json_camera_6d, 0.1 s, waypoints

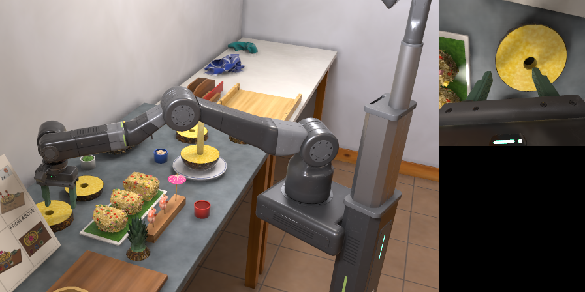R -476 171 1549, -4 88 47, -99 -9 8, 69. Base. Camera 1807, 4 -88 -47
{"arm": {"position": [-0.476, 0.171, 1.549], "rotation": [-0.110, 0.465, -0.878, -0.993, -0.085, 0.079], "gripper": 0.069}, "base": [0.000, 0.000, 0.000]}

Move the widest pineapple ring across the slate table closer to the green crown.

{"arm": {"position": [-0.476, 0.171, 1.548], "rotation": [-0.122, 0.459, -0.880, -0.992, -0.094, 0.089], "gripper": 0.069}, "base": [0.000, 0.000, 0.000]}
